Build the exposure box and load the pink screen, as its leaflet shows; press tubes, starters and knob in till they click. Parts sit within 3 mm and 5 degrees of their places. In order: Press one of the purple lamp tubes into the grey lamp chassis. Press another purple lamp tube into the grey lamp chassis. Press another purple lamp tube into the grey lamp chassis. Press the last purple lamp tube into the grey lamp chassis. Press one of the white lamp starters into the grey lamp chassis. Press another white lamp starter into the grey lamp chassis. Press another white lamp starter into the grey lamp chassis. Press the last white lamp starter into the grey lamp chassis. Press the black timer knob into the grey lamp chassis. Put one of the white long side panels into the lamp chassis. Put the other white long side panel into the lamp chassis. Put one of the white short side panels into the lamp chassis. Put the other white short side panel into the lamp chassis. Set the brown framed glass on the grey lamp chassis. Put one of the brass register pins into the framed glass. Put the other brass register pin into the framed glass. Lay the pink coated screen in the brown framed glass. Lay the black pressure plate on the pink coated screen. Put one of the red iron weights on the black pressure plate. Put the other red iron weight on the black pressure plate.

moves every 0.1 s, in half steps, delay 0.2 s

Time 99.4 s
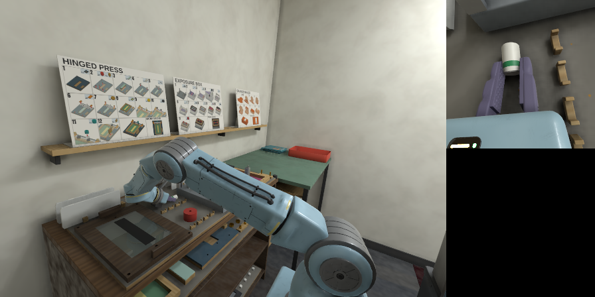C513 R452609459550550570581500442019e473539376

R510462503502504508500
R522448510505510516500
R542438519510516531500
R562432528516524545500
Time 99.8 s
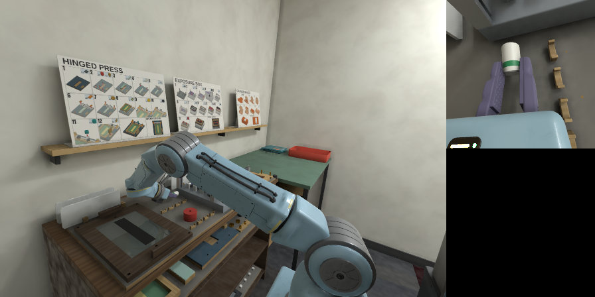C513 R454602460549552570579506439019e476532375

R571438537518532554500
R570452543518534558500
R563468556518538563500
R556482563519542565500
